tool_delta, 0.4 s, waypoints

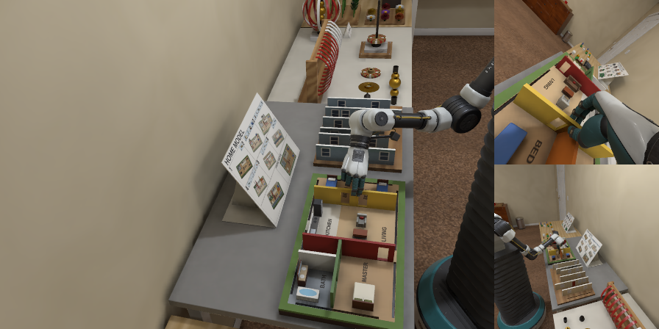R 236 980 1038, -14 99 -10, -26 -13 -96, 7, tips 17 36 124, 24 57 125, 7 57 125, -10 40 61, -21 39 55. Base. Camera 1078, -7 62 78, 99 12 0

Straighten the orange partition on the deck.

R500500500500500500506t499498500i500503500m500504500r500501503l500500502 B500500500
